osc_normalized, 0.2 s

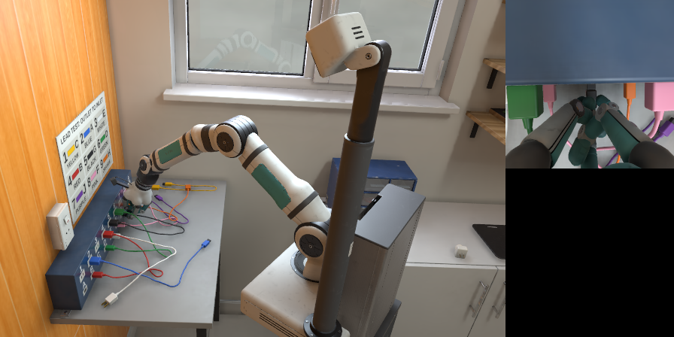R 800 79 44, 39 18 -90, -22 -93 -28, 16, tips 0 24 108, -23 9 81, 13 11 147, 4 -7 129, -10 -5 143. Base. Camera -285 824 944, 51 -71 -48, -80 -60 5

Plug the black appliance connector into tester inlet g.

[0.005, 0.005, -0.001, 0.000, 0.000, 0.000, 0.82, 0.000, 0.000, 0.000, 0.000, 0.000, 0.000, 0.000, 0.000, 0.000, 0.000, 0.000, 0.000, 0.000, 0.000, 0.000, 0.000, 0.000, 0.000]
